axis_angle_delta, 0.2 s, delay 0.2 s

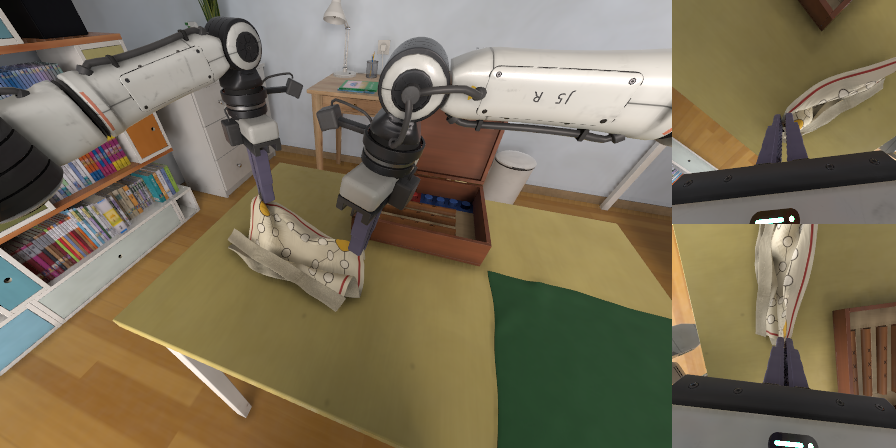R 451 -38 118, 10 14 -98, 82 -57 0, 2. L 593 146 123, 0 0 -100, -82 -57 0, 8. Base. Head 0 42. Camera 154 0 432, 74 0 -67, 0 -100 0

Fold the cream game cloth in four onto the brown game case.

right position: -0.6 -0.3 1.9; rotation: 0.02 -0.02 -1.00 2.1; gripper: 0.0
left position: 0.0 -0.6 2.1; rotation: -0.84 -0.55 0.00 4.3; gripper: 0.5
base: 0.0 0.0 0.0
